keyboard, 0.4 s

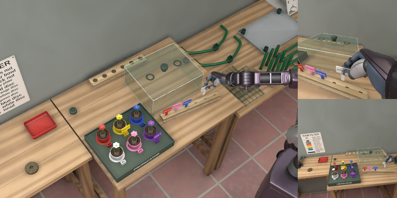R 309 1383 1117, -56 81 -16, -40 -10 91, 0, tips 13 33 104, 20 43 106, 5 44 105, -8 34 52, -17 33 48. Base. Camera 1511, 2 80 60, 100 -3 0

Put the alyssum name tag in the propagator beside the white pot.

> a81 r34 s75 q2 ring 0 0 -2 little 0 0 -3
